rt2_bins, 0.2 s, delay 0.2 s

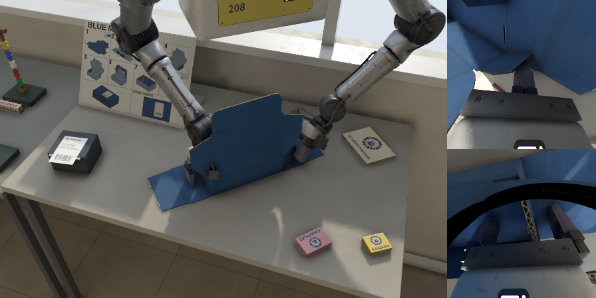R -13 -126 796, 1 -1 -100, 13 -99 1, 94. L 24 163 813, 18 -58 -79, -3 80 -60, 0. Base. Camera 895 -341 1778, -70 21 -69, 30 95 -2

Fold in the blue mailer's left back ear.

0 128 128 128 128 128 128 1 121 106 130 156 125 135 255 128 128 128
